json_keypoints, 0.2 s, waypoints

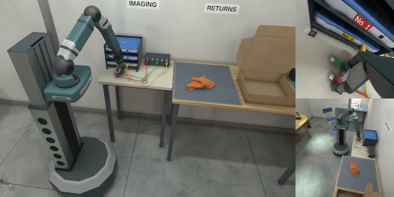R 267 435 803, -14 -33 -94, 39 85 -35, 20, tips 20 6 124, 20 41 116, 5 40 64. Base. Camera 628 -952 1740, -7 77 -64, 99 11 2
{"arm": {"points": [283.2, 474.6, 915.5, 259.2, 418.5, 810.2, 274.7, 452.2, 796.2], "thumb": [19.5, 5.8, 124.3], "index": [19.8, 40.7, 115.9], "middle": [5.3, 40.1, 63.9]}, "base": [0.0, 0.0, 0.000]}

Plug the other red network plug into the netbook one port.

{"arm": {"points": [282.1, 475.5, 915.0, 263.0, 426.9, 806.5, 270.6, 443.9, 799.3], "thumb": [21.5, 18.8, 124.3], "index": [19.8, 40.8, 115.9], "middle": [5.6, 40.7, 64.3]}, "base": [-0.1, 0.0, 0.001]}
